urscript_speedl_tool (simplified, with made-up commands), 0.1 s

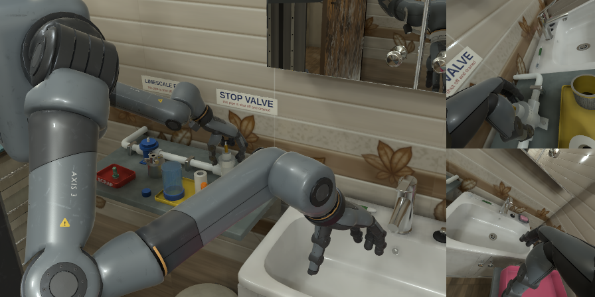R 172 603 716, 0 100 1, 82 0 57, 96, tips 17 -13 122, 29 106 123, 6 107 125, -18 107 121. L -24 749 1316, -1 100 0, -97 -1 -26, 55, tips 17 -11 124, 27 -82 125, 6 -83 124, -13 -40 65. Base. Camera 819, -2 48 88, 100 5 0

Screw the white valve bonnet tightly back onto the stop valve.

right: speedl(in_tool([0.000, 0.002, -0.003, 0.00, 0.00, 0.00]), a=5)
right: rq_move(0)
right: set_thumb([0.000, 0.000, 0.000])
right: set_index([0.000, 0.000, 0.000])
right: set_middle([0.000, 0.000, 0.000])
right: set_ring([0.000, 0.000, 0.000])
left: speedl(in_tool([-0.002, -0.004, -0.005, 0.03, -0.03, -1.96]), a=5)
left: rq_move(110)
left: set_thumb([0.000, 0.000, 0.000])
left: set_index([0.000, 0.000, 0.000])
left: set_middle([0.000, 0.000, 0.000])
left: set_ring([0.000, 0.000, 0.000])
set_base([0.000, 0.000, 0.00])
